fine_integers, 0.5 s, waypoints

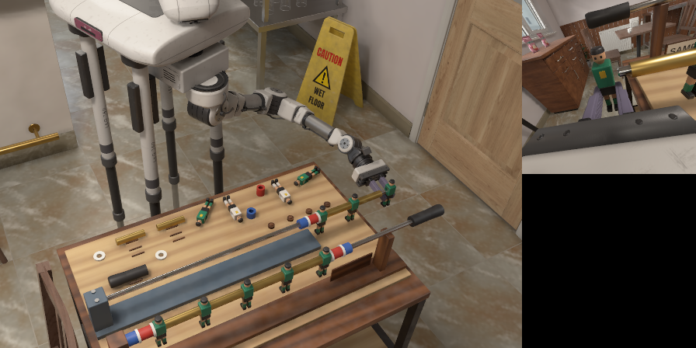R 808 232 89, 92 -34 -19, -35 -94 1, 23. Base. Camera 1338 -1047 1371, -47 57 -68, 75 66 4
80846,23191,8932,22263,-3905,18380,2298,0,0,0

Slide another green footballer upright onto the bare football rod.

80436,22001,8845,22260,-3909,18381,22,4,-5,0
